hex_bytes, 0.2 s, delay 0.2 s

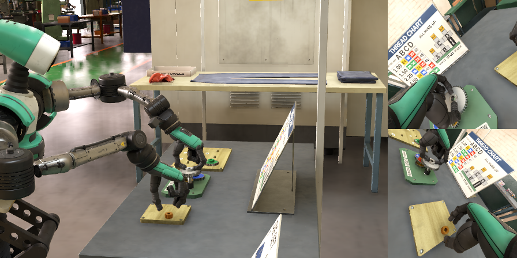R -80 569 1510, 0 100 0, 88 0 48, 35, tips 15 22 124, 24 72 125, 7 72 125, -10 41 66, -22 39 60. L -21 550 1747, 0 100 1, -97 0 23, 10, tips 18 -29 107, 20 -62 109, 6 -45 63, -10 -43 56, -22 -42 51. Camera 619, 0 23 97, 100 2 0

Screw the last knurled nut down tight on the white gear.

8017FE80A800800800A1D8008008008008008008008008008008008008008008007FC7F6832800800800FFF800800800800800800800800800800800800800800800
